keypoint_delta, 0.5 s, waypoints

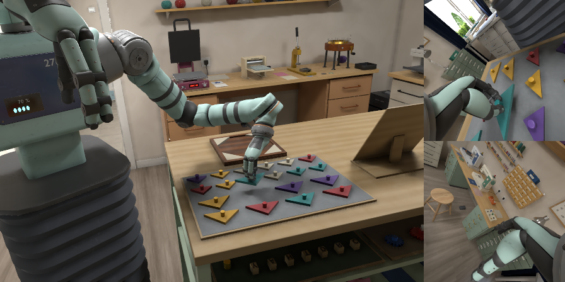R -137 80 309, -1 100 0, 64 1 -77, 81, tips 13 -10 103, 18 89 104, 3 90 105. L 90 458 815, 1 100 1, 47 -1 88, 5, tips 13 -31 104, 20 -49 105, 5 -47 105. Base. Camera 522, -2 39 92, 100 6 0

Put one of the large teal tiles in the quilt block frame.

R499500501501499499501499499 L483496621493499497506499502t500496499i500503499m500501499 B500500500
